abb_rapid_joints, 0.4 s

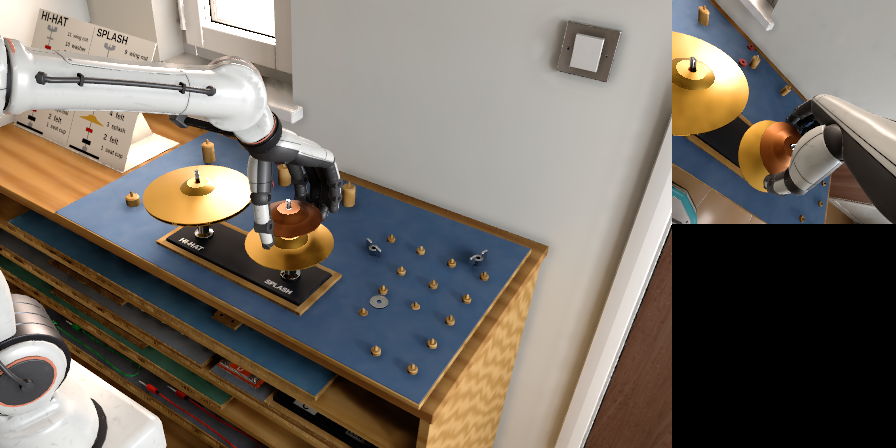R joints 17 -15 124 -1 47 -43, 501 -100 144, -8 -11 -99, 99 9 -9, 91, tips 21 9 177, 29 124 178, 7 118 178, -17 116 173, -39 119 155. Torso joints 365. Base. Camera -180 -644 752, 68 45 -58, 56 -83 2
MoveAbsJ [17.4,-15.4,123.6,-1.4,47.2,-43.4], vmax, fine, tool0;
g_MoveTo 91.4;
Set_thumb [20.8,8.6,176.8];
Set_index [29.1,124.0,177.9];
Set_middle [6.6,118.5,177.5];
Set_ring [-17.4,116.5,172.8];
Set_little [-39.4,118.9,155.1];
Set_torso [365.5];
Set_base [0.0,0.0,0.0];

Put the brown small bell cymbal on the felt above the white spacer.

MoveAbsJ [17.4,-15.4,124.2,-0.9,46.4,-43.4], vmax, fine, tool0;
g_MoveTo 76.4;
Set_thumb [22.2,19.6,176.9];
Set_index [28.5,114.1,178.4];
Set_middle [6.7,118.2,177.5];
Set_ring [-17.4,116.0,172.8];
Set_base [0.0,-0.1,0.0];
